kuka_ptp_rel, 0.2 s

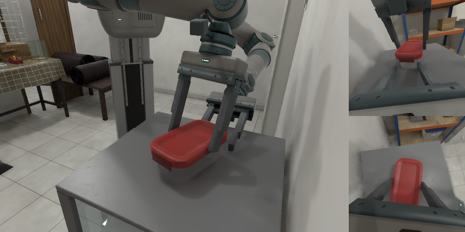R joints 85 -8 -97 38 -107 88 -69, 788 -6 67, 17 -30 -94, -89 -46 -1, 97. L joints 50 38 -74 91 29 -8 31, 751 70 21, 66 -69 -29, -72 -70 0, 72. Torso joints 761. Camera 1148 -172 298, -85 30 -43, 32 95 1

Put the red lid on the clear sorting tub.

R: PTP_REL {A1 0.53, A2 0.15, A3 0.17, A4 0.39, A5 0.22, A6 0.49, A7 0.03}
R: GRIP(87.2)
